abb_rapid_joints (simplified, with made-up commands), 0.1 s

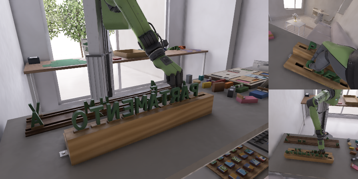R joints -60 106 88 -18 156, 430 -573 104, 20 17 -97, 64 -77 0, 2, tips 15 33 124, 16 58 126, 7 43 72, -10 40 64. Torso joints 746. Base. Camera 385 -1235 321, -18 93 -32, 98 18 -3
MoveAbsJ [-60.3,105.5,88.2,-18.2,155.7], v10, fine, tool0;
g_MoveTo 2.0;
Set_thumb [15.0,33.4,124.2];
Set_index [15.8,57.7,125.8];
Set_middle [6.7,43.2,71.6];
Set_ring [-10.0,40.2,63.6];
Set_torso [746.5];
Set_base [0.0,0.0,0.0];

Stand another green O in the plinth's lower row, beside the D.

MoveAbsJ [-60.2,105.5,88.3,-18.3,155.7], v10, fine, tool0;
g_MoveTo 0.0;
Set_thumb [15.1,35.5,123.7];
Set_index [15.9,56.5,125.8];
Set_middle [6.6,43.1,71.5];
Set_ring [-10.0,40.2,63.5];
Set_torso [738.7];
